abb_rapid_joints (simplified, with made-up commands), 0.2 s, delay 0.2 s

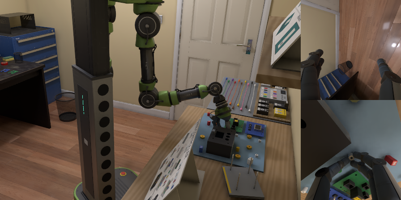R joints 41 -4 111 -25 -79 -128, 369 -509 875, 11 5 -99, 3 100 5, 2, tips 0 -11 145, 12 13 146, -12 5 145. L joints 81 -1 88 0 -83 -46, 217 648 765, 54 41 -74, -62 -40 -67, 126, tips 0 75 145, 12 -74 147, -12 -74 147. Torso joints 671. Base. Camera -723 -1295 1620, 56 72 -41, 80 -60 3
T_ROB_R: MoveAbsJ [40.8,-3.8,110.9,-24.9,-79.0,-128.3], v10, fine, tool0;
T_ROB_R: g_MoveTo 2.5;
T_ROB_R: Set_thumb [0.0,-10.7,144.7];
T_ROB_R: Set_index [11.5,12.8,146.4];
T_ROB_R: Set_middle [-11.5,4.9,145.4];
T_ROB_L: MoveAbsJ [80.6,-1.3,87.7,0.1,-83.1,-45.9], v10, fine, tool0;
T_ROB_L: g_MoveTo 126.1;
T_ROB_L: Set_thumb [0.0,75.2,145.4];
T_ROB_L: Set_index [11.5,-74.1,146.5];
T_ROB_L: Set_middle [-11.5,-74.1,146.5];
Set_torso [671.0];
Set_base [0.0,0.0,0.0];

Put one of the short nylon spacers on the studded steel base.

T_ROB_R: MoveAbsJ [40.8,-3.0,114.2,-24.6,-82.7,-130.0], v80, fine, tool0;
T_ROB_R: g_MoveTo 0.0;
T_ROB_R: Set_thumb [0.0,-7.1,143.3];
T_ROB_R: Set_index [11.5,8.5,144.8];
T_ROB_R: Set_middle [-11.5,4.6,145.3];
Set_base [0.1,0.0,0.0];
